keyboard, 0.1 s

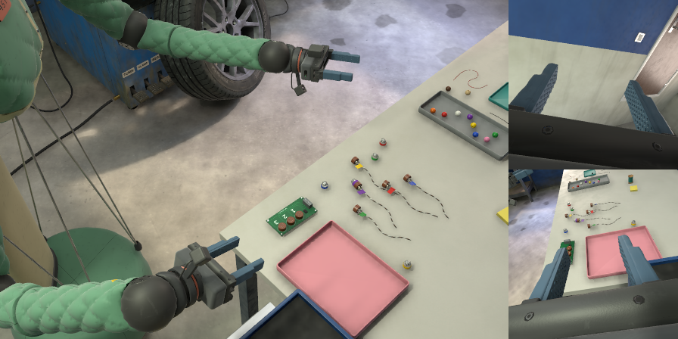R -39 871 555, 71 31 63, 67 -4 -74, 57. L 228 922 1147, 94 -7 -33, 34 10 94, 79. Camera 1141, -2 75 66, 100 2 0

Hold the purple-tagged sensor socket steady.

R> d4 f1 w6 k1 x6 L> a3 f1 s12 i8 e2 l5 x4
